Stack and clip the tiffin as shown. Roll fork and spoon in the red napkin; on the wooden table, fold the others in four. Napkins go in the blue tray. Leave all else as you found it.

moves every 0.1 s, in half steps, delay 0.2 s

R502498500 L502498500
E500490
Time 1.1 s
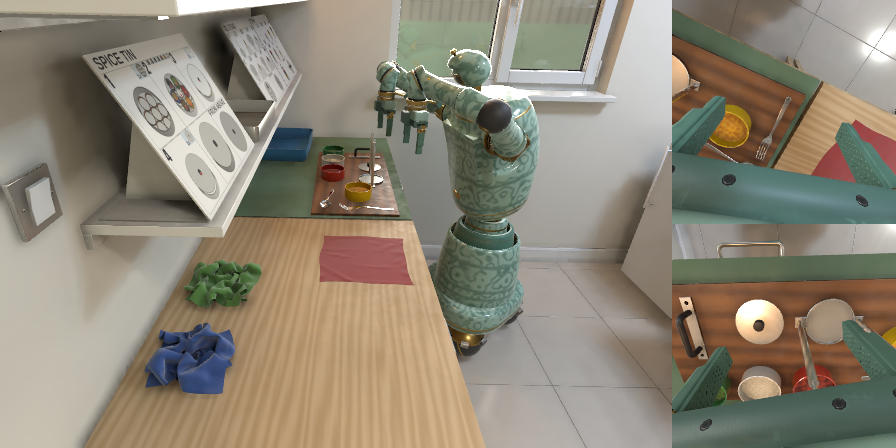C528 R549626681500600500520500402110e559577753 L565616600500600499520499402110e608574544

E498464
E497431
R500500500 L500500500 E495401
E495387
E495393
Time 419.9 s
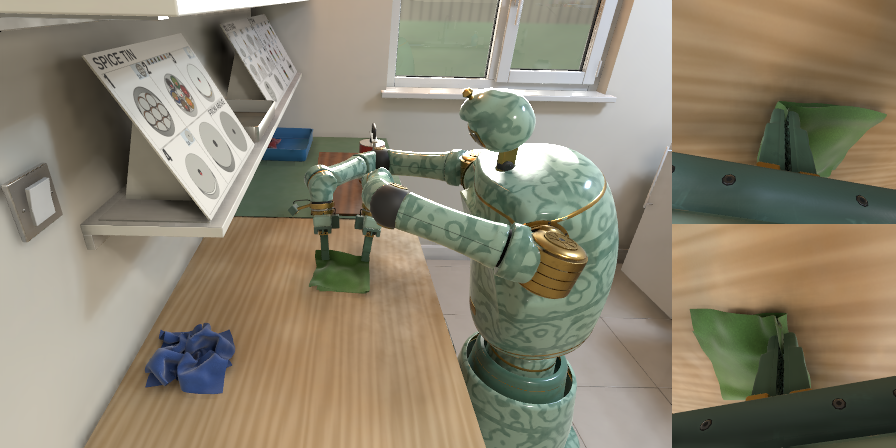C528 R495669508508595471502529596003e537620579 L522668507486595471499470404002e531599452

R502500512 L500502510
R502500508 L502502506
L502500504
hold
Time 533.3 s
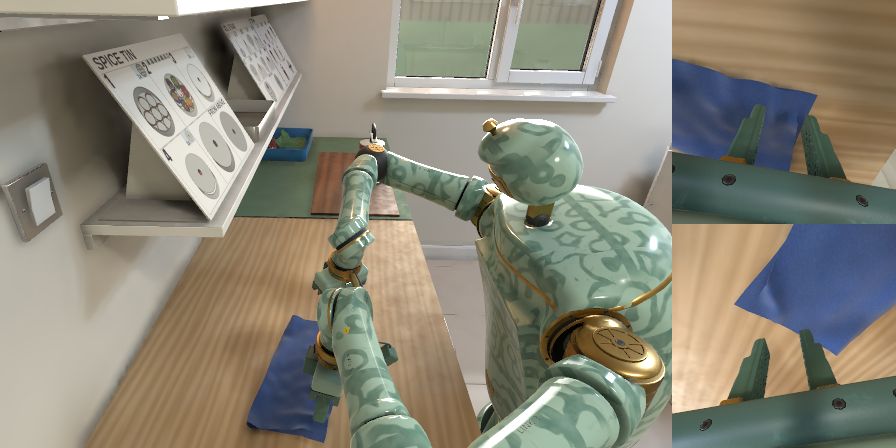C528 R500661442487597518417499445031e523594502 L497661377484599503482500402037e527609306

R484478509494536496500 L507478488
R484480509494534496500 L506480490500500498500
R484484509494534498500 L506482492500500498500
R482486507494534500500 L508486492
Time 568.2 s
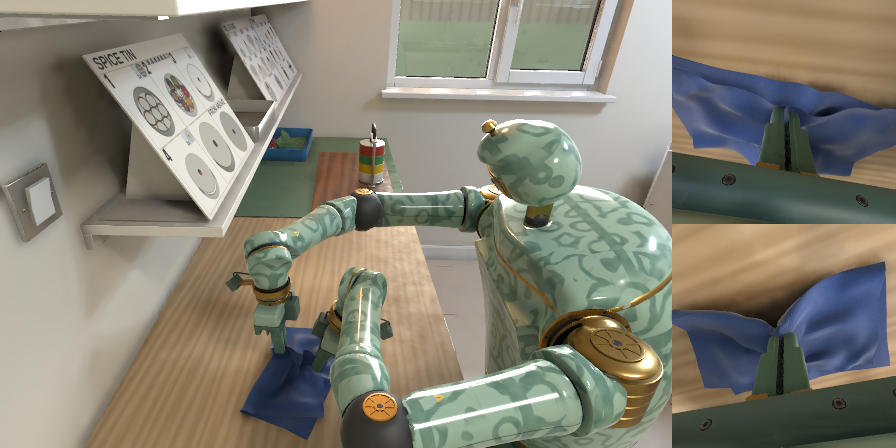C528 R475661410507600499515500599003e516609468 L492669407461592506483500401002e515615332

hold
hold
L500498500500500500505
hold
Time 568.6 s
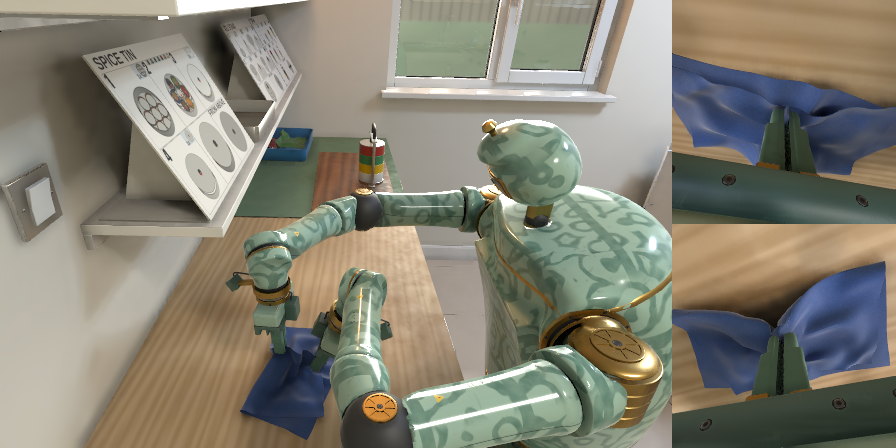C528 R475661410507600499515500599003e516609468 L492669407460592506483499401002e515615332

L502498500500500500512
hold
L502498500500500500509
L502496500
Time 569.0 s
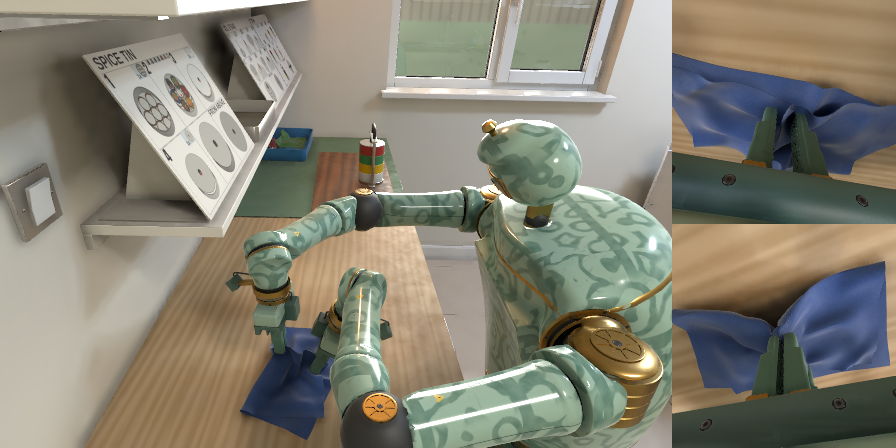C528 R475661410507600499515500599003e516609468 L492669407460592506483500401016e515615332

L504494500500500498507
L506492500500500496500
L506490498500500492504
L512492493497500486500
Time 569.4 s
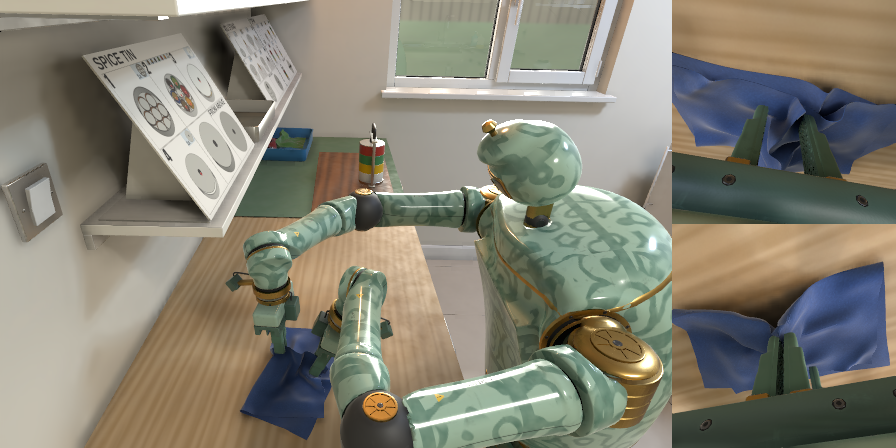C528 R475661410507600499515500599003e516609468 L493668407462592506483500401036e515614332

L520494489495500480500
L522498489495500476500
L522502489495500476500
L516510491497500480500
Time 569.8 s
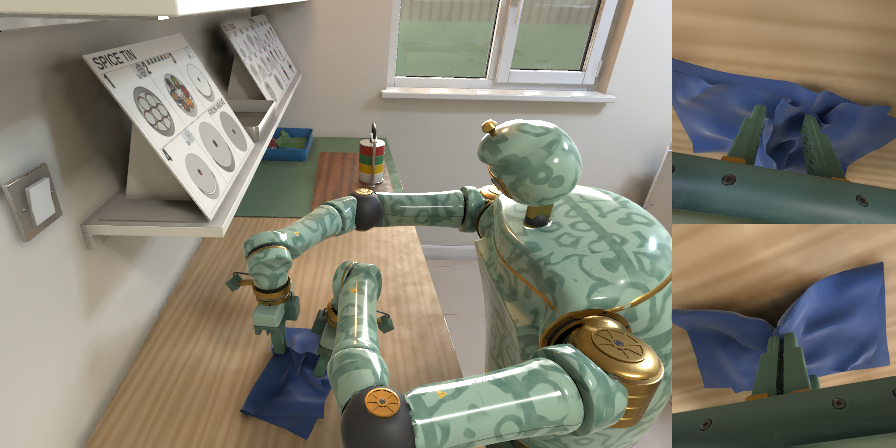C528 R475661410507600499515500599003e516609468 L496667405477597504483500401036e515611331

L506514496497500486500
L500516500498500490500
L500512502
L502506500500500498500
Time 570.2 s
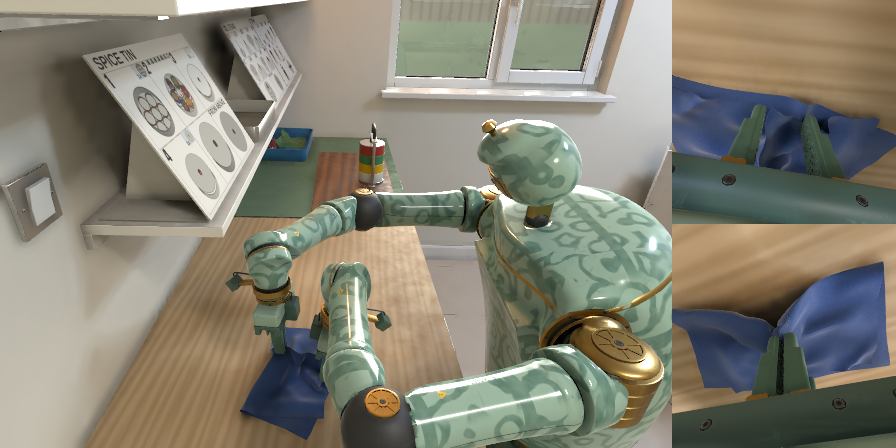C528 R475661410507600499515500599003e516609468 L497670404486599502483499401036e515612332

hold
hold
hold
L502500500500500496500
L502500500500500494500
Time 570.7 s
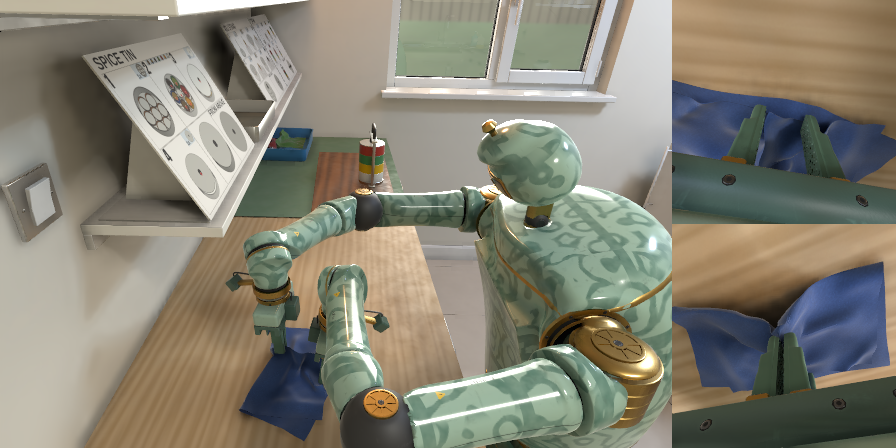C528 R475661410507600499515500599003e516609468 L497671404487599502483500401036e515613332

L504502500498500494500
L504502500498500494500
hold
hold
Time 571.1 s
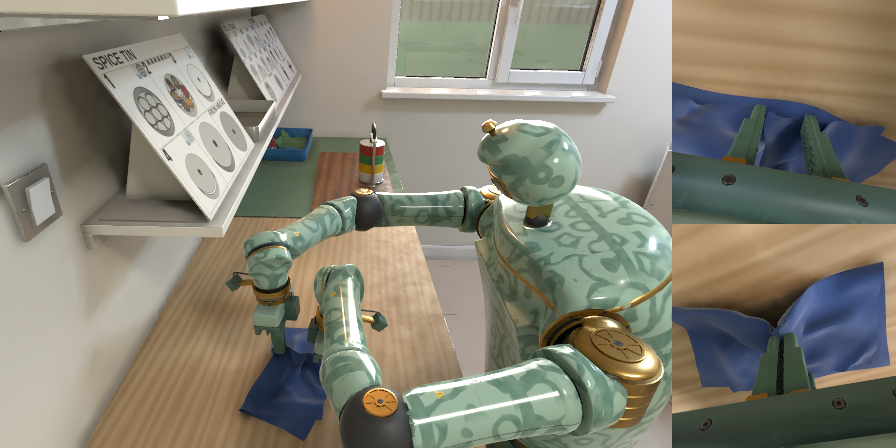C528 R475661410507600499515500599003e516609468 L498671404492600501483500401036e515613333

hold
L502500500
L500504500
L500506500
L500506502
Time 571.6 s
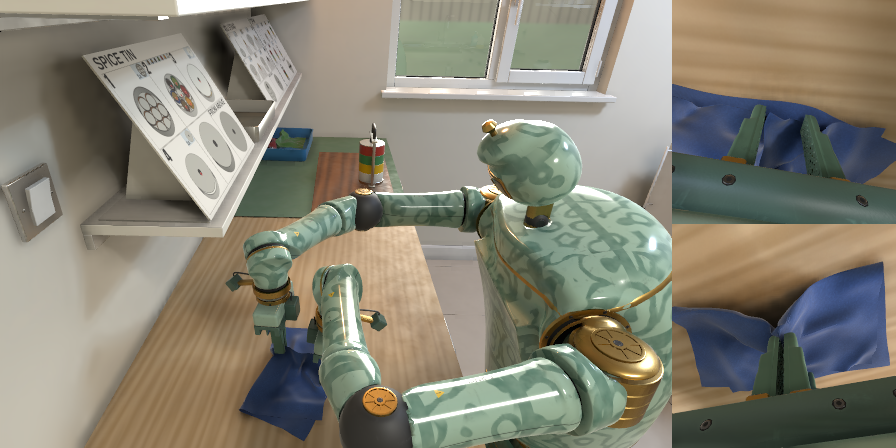C528 R475661410507600499515500599003e516609468 L498672404492600501483500401036e515613333

L502504502
L502506500
hold
hold
hold
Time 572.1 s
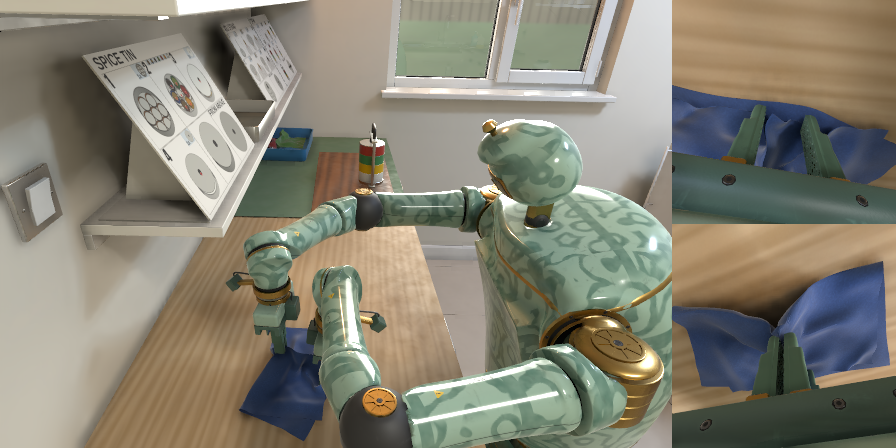C528 R475661410507600499516500599003e516609468 L498672404491600501483499401036e515614333

L502504500500500500497
L502504500500500500496
L502504500502500498490
hold
L502506500500500500509
hold
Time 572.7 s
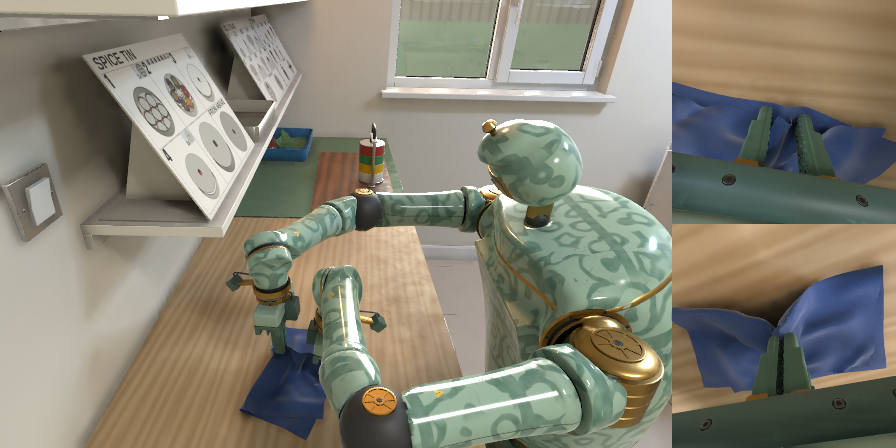C528 R475661410507600499515500599003e516609468 L498672404492600501483500401025e515614333

hold
hold
L502504500500500500497
hold
hold
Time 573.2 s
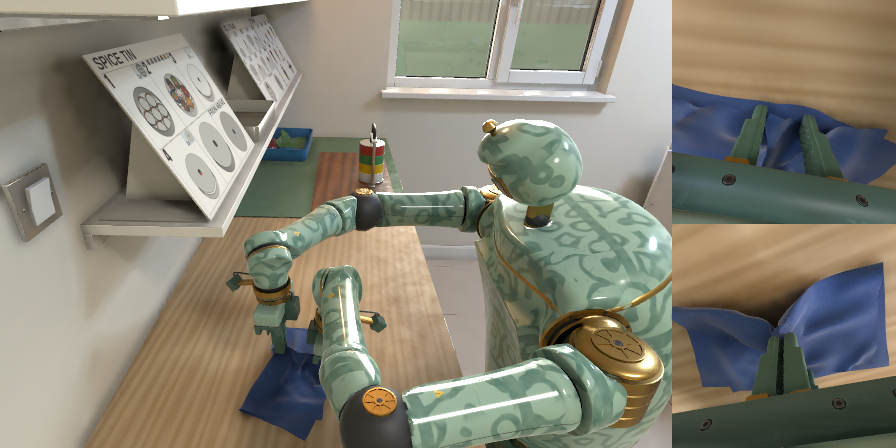C528 R475661410507600499515500599003e516609468 L498672404491600501483499401034e514614333

L500504500502500498497
hold
L502506498500500500500
L502506500500500502497
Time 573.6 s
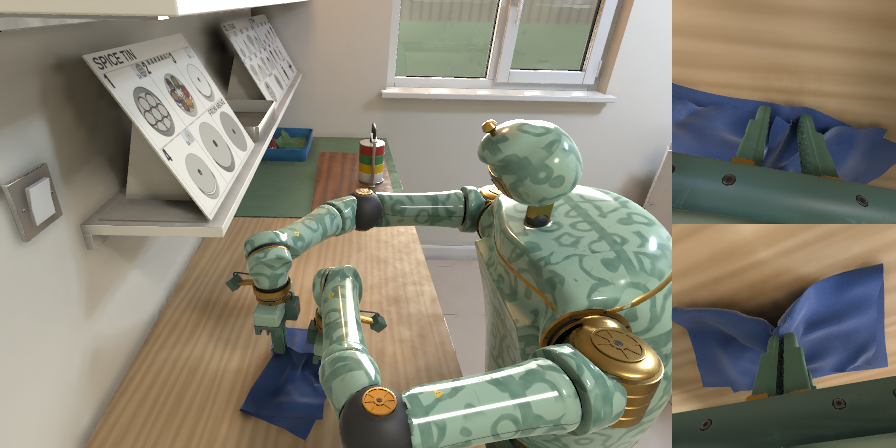C528 R475661410507600499515500599003e516609468 L498672404492600501483500401028e515614333

L502504500500500500500
L502504500500500500497
hold
L500506500500500500496
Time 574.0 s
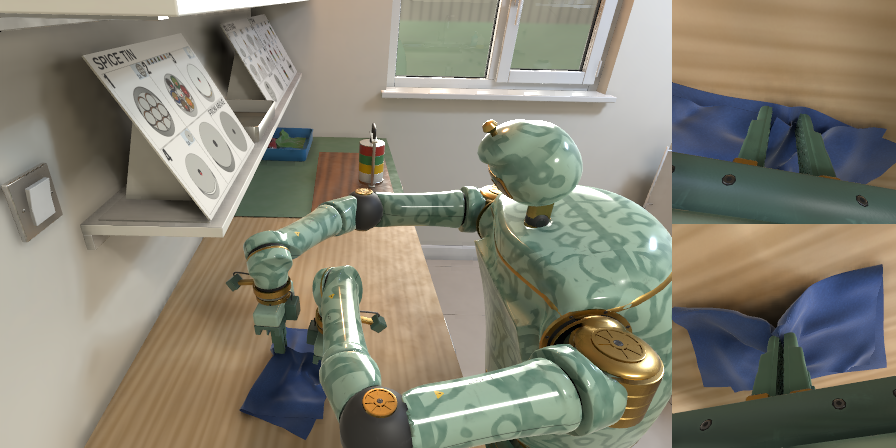C528 R475661410507600499515500599003e516609468 L498672404492600501483499401022e515614333

hold
L502504500
hold
L500504500500500500496
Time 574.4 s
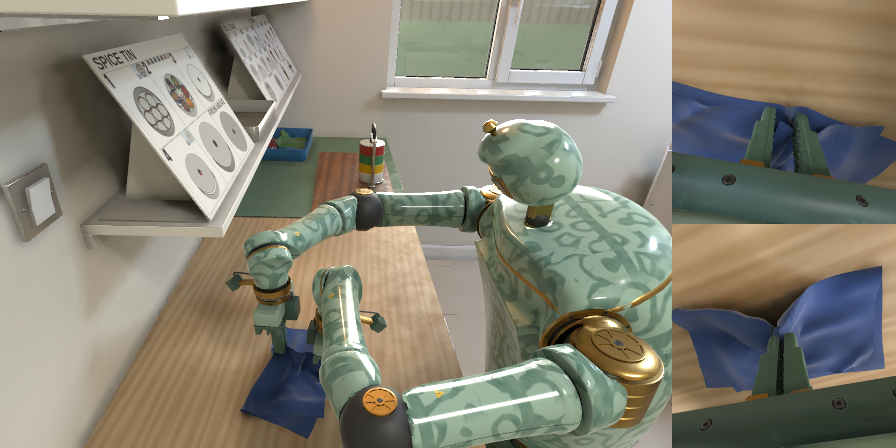C528 R475661410507600499515500599003e516609468 L498672404491600501483499402018e515614333

hold
hold
L502506500
L502506500500500500496
hold
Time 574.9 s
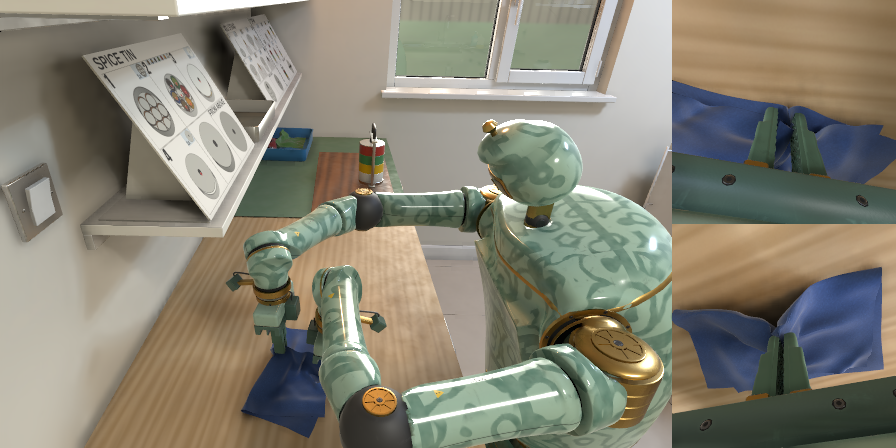C528 R475661410507600499515500599003e516609468 L498672404491600501483499402012e515614333

L500504500500500500497
hold
L502504498500500500497
L502506498
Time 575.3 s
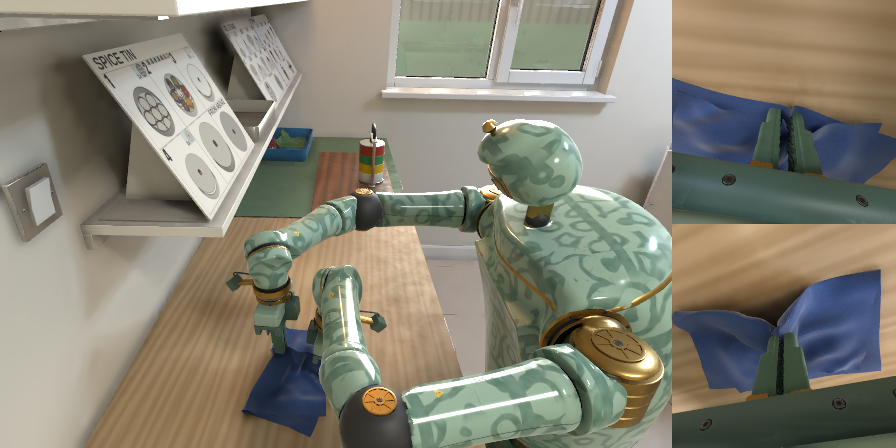C528 R475661410507600499516500599003e516609468 L498672404491600501482499402009e514614333

L502504500500498498495
hold
L502506500500500500500
hold
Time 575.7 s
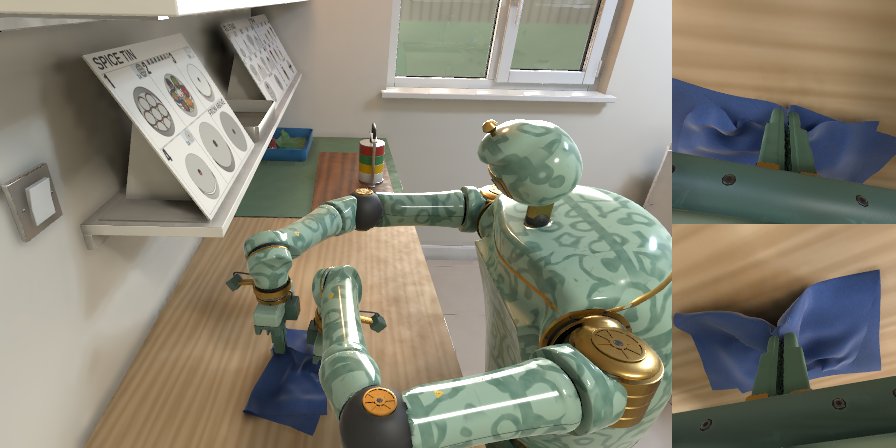C528 R475661410507600499515500599003e516609468 L498672404492600501483500401003e515614333

hold
L502504500
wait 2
R500498500 L502500500
L504494500
R498496500 L506484500
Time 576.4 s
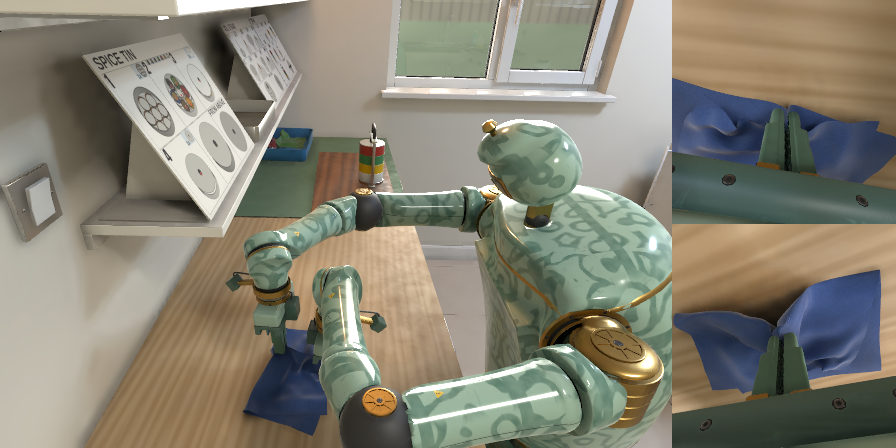C528 R475661410507600499515500599003e516609468 L498672404491600501483499401003e515614333

R498494498 L508474500
R498492496 L508466500502500502500
R498492496 L510462500
R500488496498498500500 L512462497500500502500
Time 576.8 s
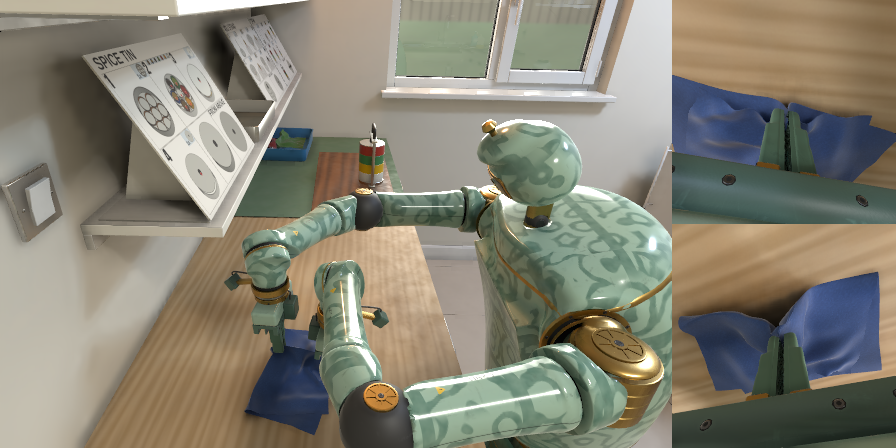C528 R474660410507600499515500599003e516609466 L499668404491600502483500401003e515610332

R506484496 L516464497500498502500
R510478494 L518462495
R512474491 L520462495500498502500
R514472491500498500500 L520464495500496502500
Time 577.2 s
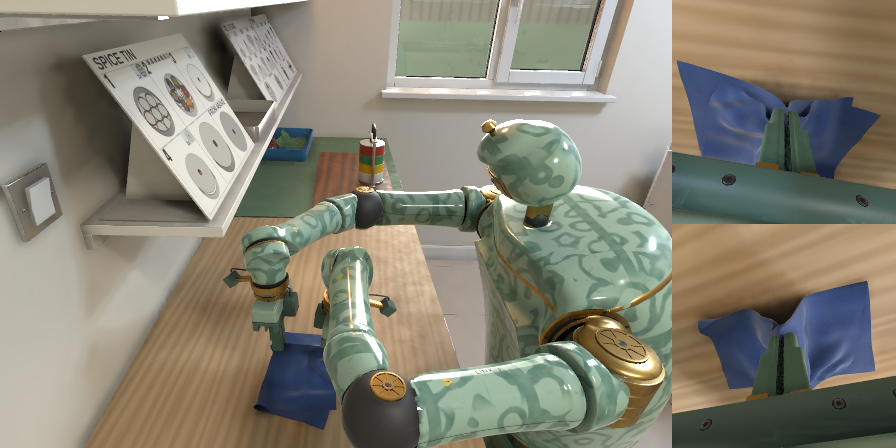C528 R475657409507600498515501599003e516607466 L502660404489599502484500401003e515604331

R514474491 L520466495
R514472491 L522464495500496500500
R514472489500498502500 L522464493500496502500
R514470491 L522464495
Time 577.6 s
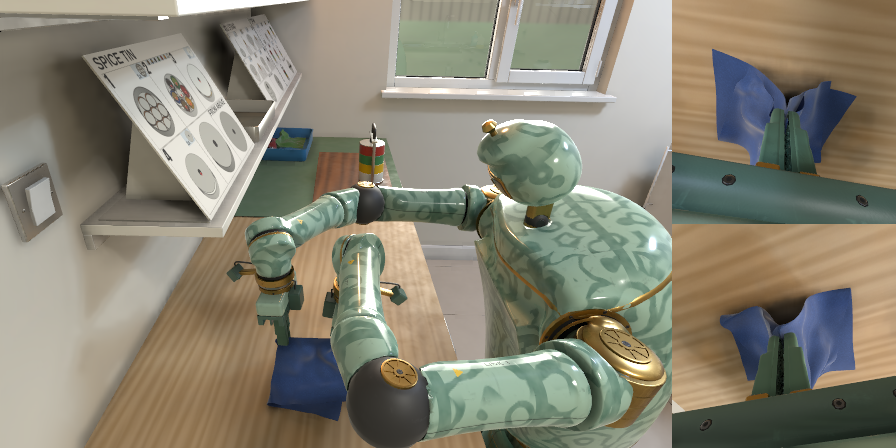C528 R478651407508600498514501599003e517603466 L506651402488599502487500401003e517597330

R514470491500496500500 L522464495500498500500
R512468491 L520462495500496500500e508474496
R512466491502496502500 L518462495500496500500
R510464494502496502500 L518462495500496500500
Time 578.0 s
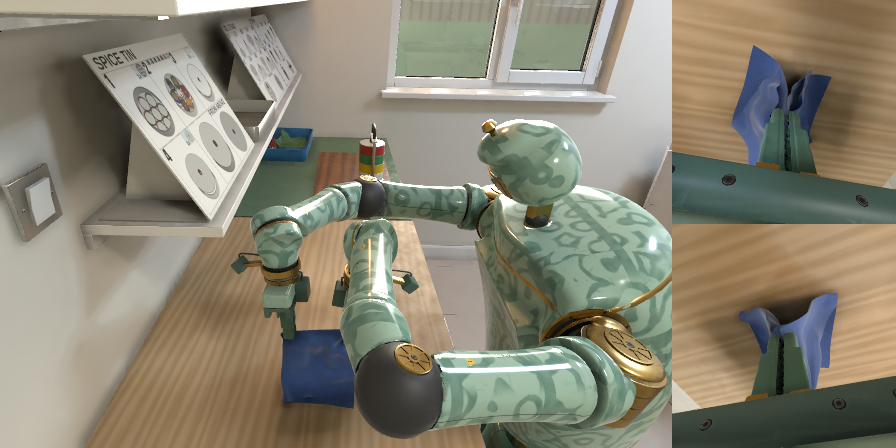C528 R482645404508600498511501599003e517600465 L509644401487599502489500401003e518591328

R510466494500496502500 L518462495500496500500
R510468494 L516464495500496498500
R508474496500498502500 L514470497500496498500
R504480498500498502500 L512478499
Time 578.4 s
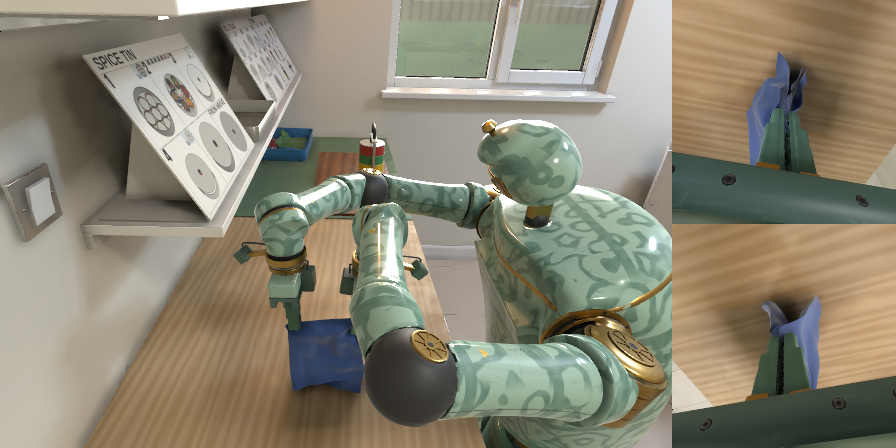C528 R484638403508600499509501600003e518595464 L512637400487599501492500400003e521585328

R502486498 L510486500
L506492500
hold
hold
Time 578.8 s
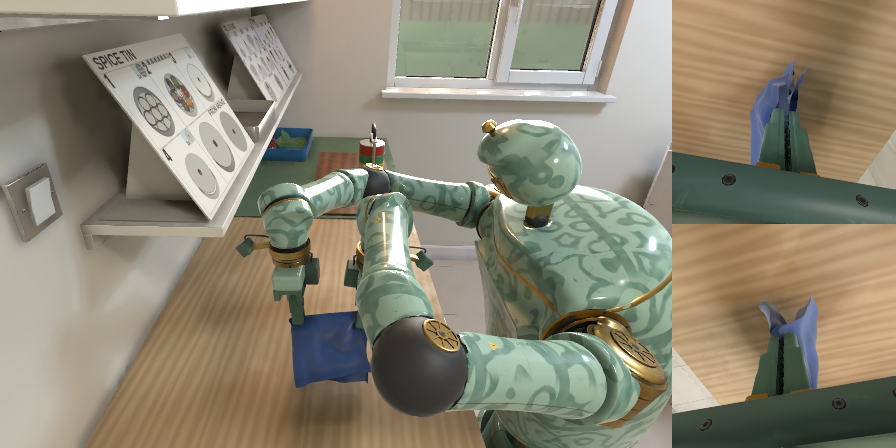C528 R485635402508600499508501600003e519593463 L513634400487599501493500400003e522582327

hold
hold
hold
hold
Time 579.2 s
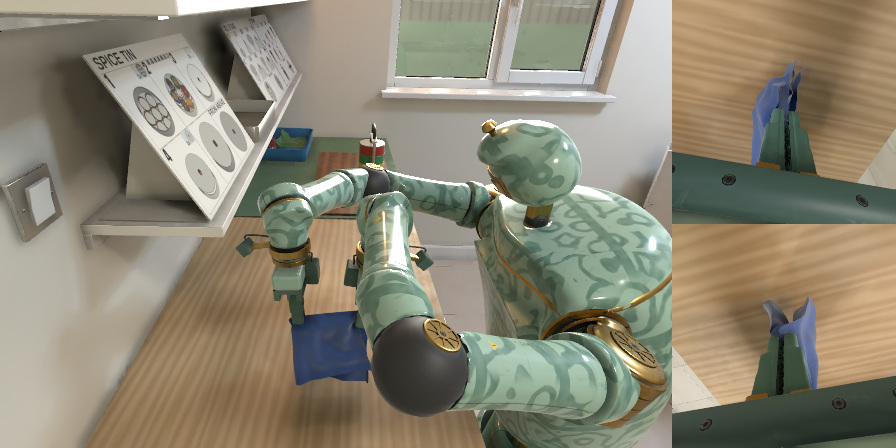C528 R485635402508600499508501600003e519593463 L513634400487599501493500400003e522582327

hold
hold
hold
hold
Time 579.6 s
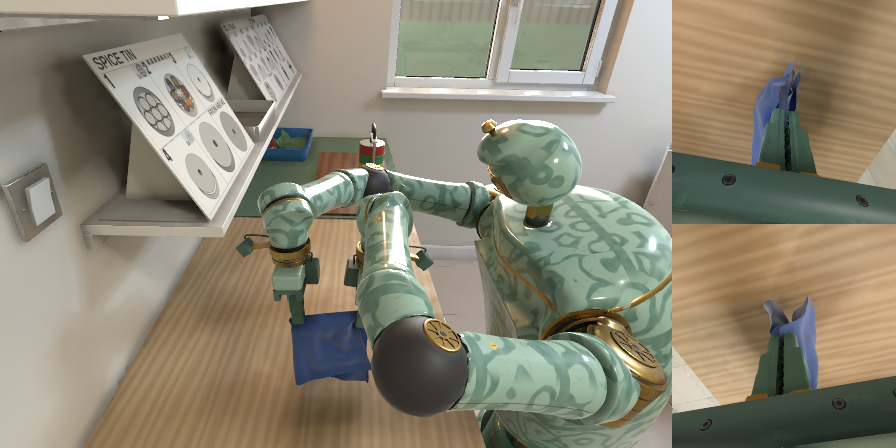C528 R485635402508600499508501600003e519593463 L513634400487599501493500400003e522582327

hold
hold
hold
hold
hold
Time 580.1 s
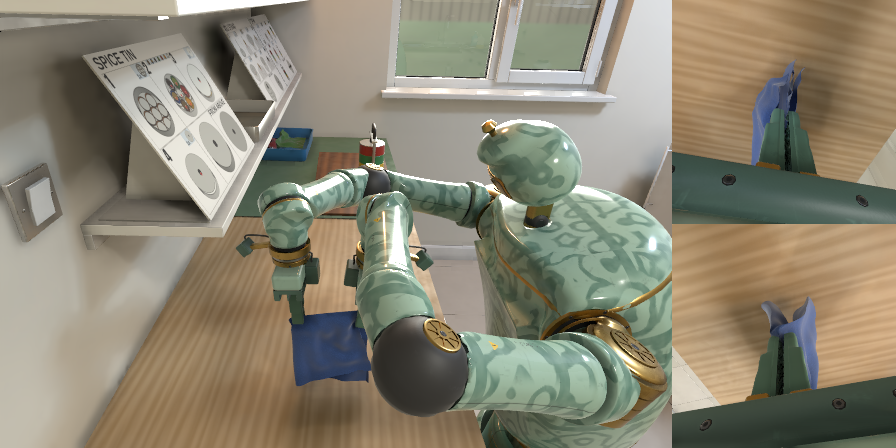C528 R485635402508600499508501600003e519593463 L513634400487599501493500400003e522582327

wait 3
R498498508 L504498508
R499498514 L505496514
R501496526 L503494526
R502496536 L502494536
R502496546500498500500 L502496548
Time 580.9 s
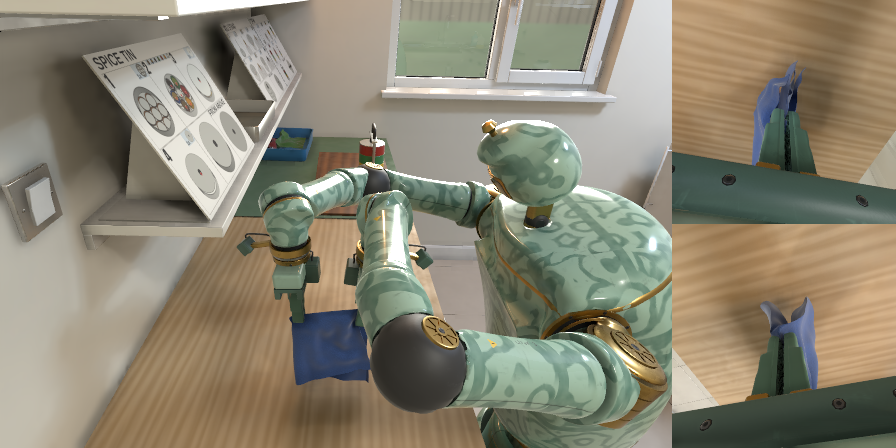C528 R485635405507600499508501600003e518593467 L513634403487599501493500400003e521581330

R504496554 L503496556e490494554
R505498560 L505498562e491496560
R503500566 L505498566e491502562
R503500568e505510562 L505500568
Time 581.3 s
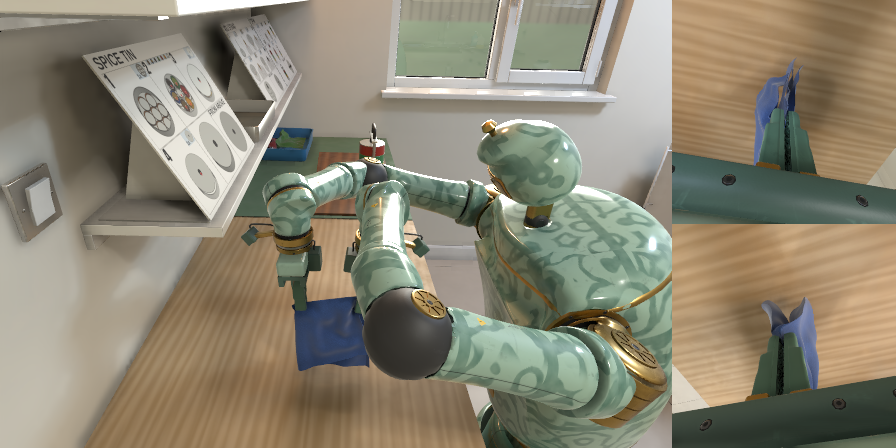C528 R486634416507600499507501600003e518593477 L513633413487599501493500400003e519580341

R503500566 L505500566
R503502566 L505500566
R503500568 L505498568
R505500566 L507500568
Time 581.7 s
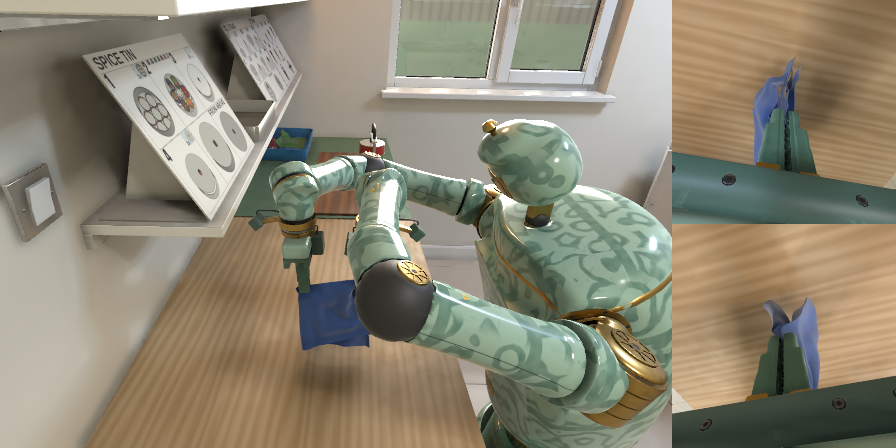C528 R486635428507600498507501600003e520594490 L513633425487599501493500400003e518580355

R503500562 L507500564
R502502552 L504502552
R502504540 L504502540
R501506524 L503506524
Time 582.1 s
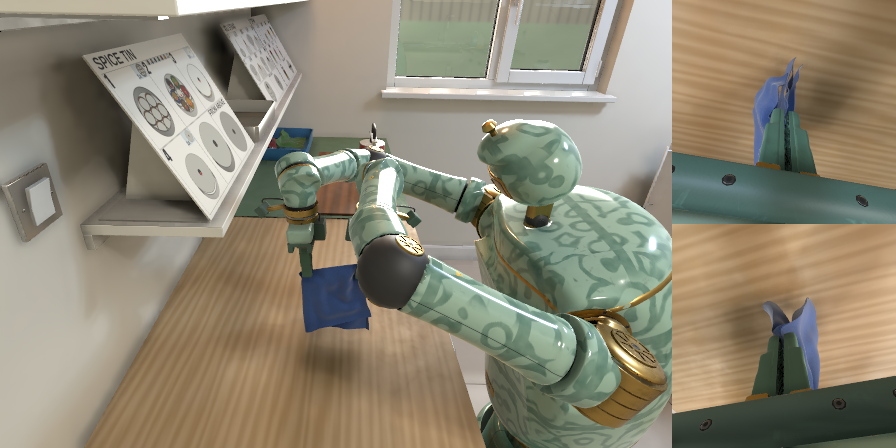C528 R487635442508600498507501600003e523594501 L514634440487599501493500400003e520580367

R501508512 L503508512
R498512502 L502510502
R498514494 L502512494
R499518484 L501516484
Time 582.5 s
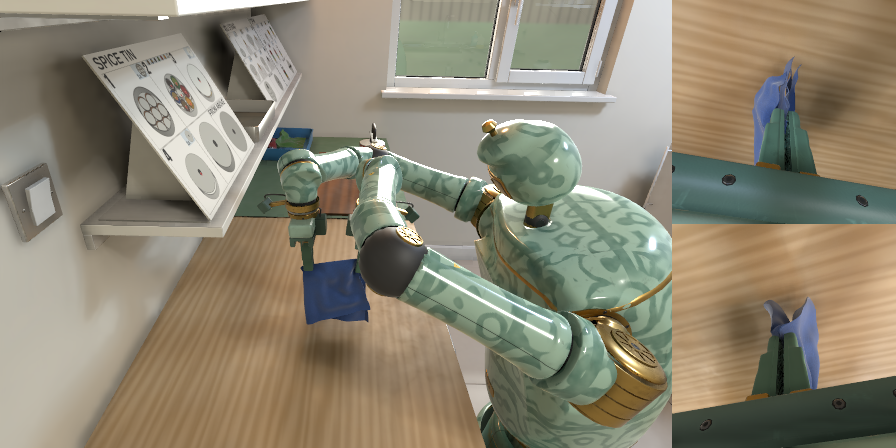C528 R487637445508600499507501600003e524595504 L514635443487599501493500400003e520581370

R499518478 L501518476e489514478
R497518472502500502500 L501520472e487518469
R497520468504502502500 L501518470502498500500
R496520464506500502500 L500518466504498500500
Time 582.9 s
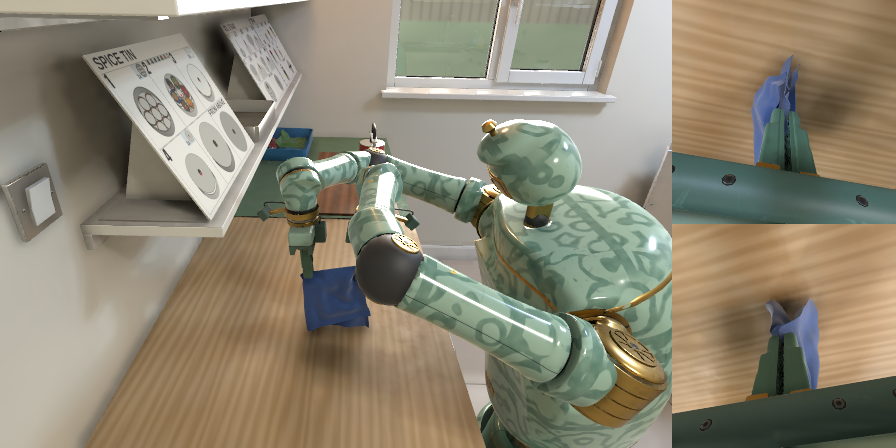C528 R487640442508600499507501600003e522597501 L514639439487599501493500400003e518584366

R498518462506500502500 L500518462506500500500
R498518462506500502500 L500518462506500500500
R496518464506500502500 L500518462506500500500
R496520466506500500500 L500520464508500500500
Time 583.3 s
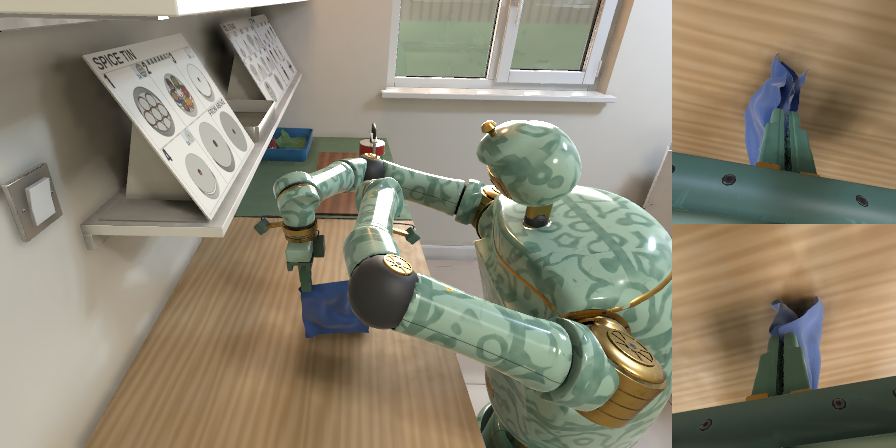C528 R487644434508600503507496600003e519598493 L514643432487599505493504400003e516587357

R498524466506500500500 L500524466508500500500
R498526464506500502500 L500526466506500498500
R498526466508500502500 L500526466506500498500
R499528468508500502500 L501526468508500500500
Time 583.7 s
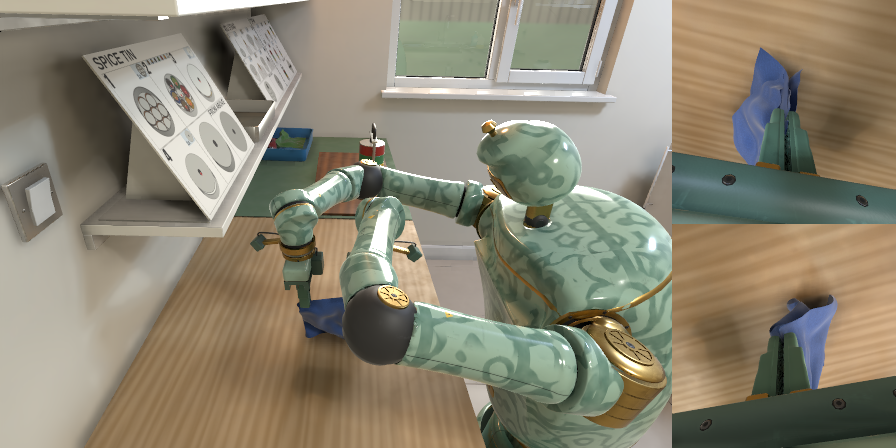C528 R486649427508599508507492599003e517600484 L513647425487599510493509401003e515592346

R497528468508500502500 L501528468508500500500e500538452
R497526468506500502500 L501528468508500500500e502540452
R499526468506500500500 L501528468508500500500e504538454
R499530468506500500500 L501530468506500500500e504540454
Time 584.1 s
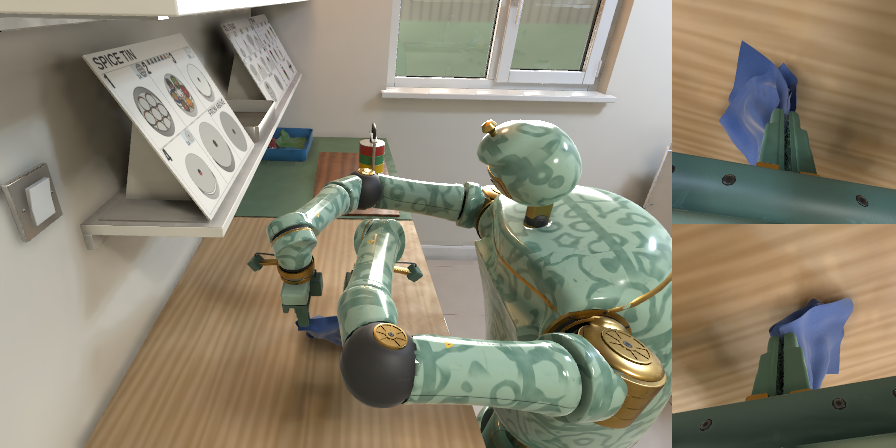C528 R486655420508599514507486599003e517602475 L513653418488598515493514401003e515599337

R499528468506500502500 L499528468506500500500e508536456
R499526470506500502500 L501528470508500500500
R499526470506500502500 L503528470508500500500
R499526470506500502500 L501526470506500500500
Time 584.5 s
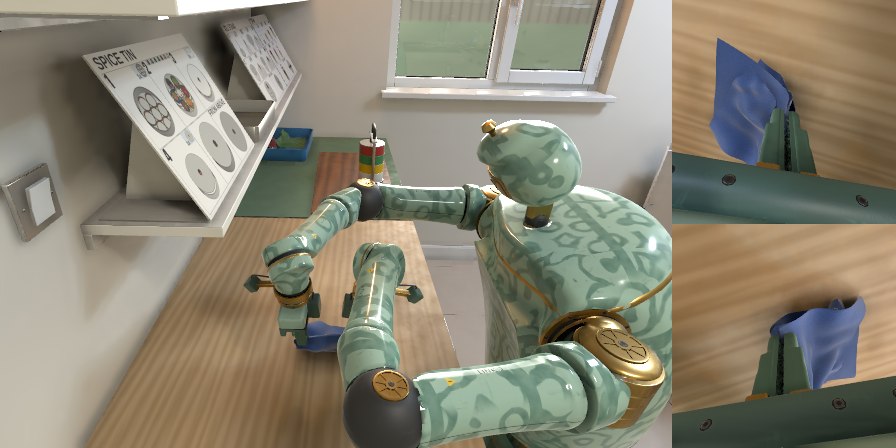C528 R486661413508598518507481598003e517605465 L513659411488597520493519402003e516607327

R499524470506500502500 L499524470506500500500
R499518470504500500500 L501520472
R499516472504500500500 L501518472504500500500
R499514474 L501516474
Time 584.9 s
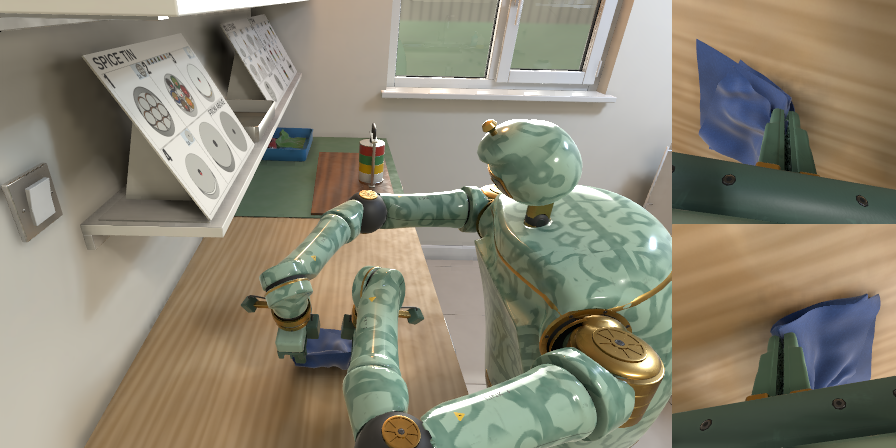C528 R485666407508597523507477597003e518607455 L513665405488596524493524403003e520612319

R501514476502500502500 L501514474502500500500
R499510482 L501510482
R499506488 L501506488502500500500
hold
